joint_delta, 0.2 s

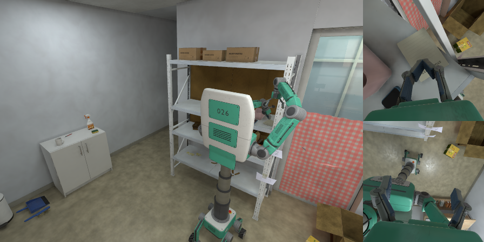R joints 168 24 56 76 -26 -115 44, 334 -223 797, 0 0 -100, 0 -100 0, 116. L joints 122 -17 57 30 -45 -67 10, 678 -111 560, 44 -27 -86, -53 -85 0, 0. Torso joints 466. Base. Camera -1259 -616 1269, 67 63 -39, 68 -73 -1

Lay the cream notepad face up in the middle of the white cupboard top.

R499500500500499500499500 L482486496470500497489501 B500500500
